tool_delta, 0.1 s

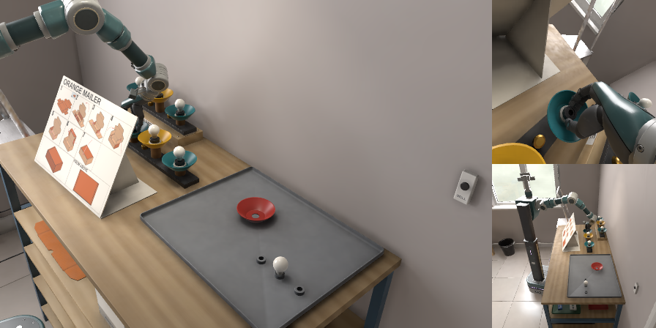R -369 710 1409, -1 100 -1, -89 0 45, 23, tips 15 28 124, 23 67 125, 6 65 124, -10 43 56, -22 42 51. Base. Camera 787, 2 52 86, 100 -3 0

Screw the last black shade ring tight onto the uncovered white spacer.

R501500499500500555485t503520494i499490497m500492497r500499500l501500501 B500500500
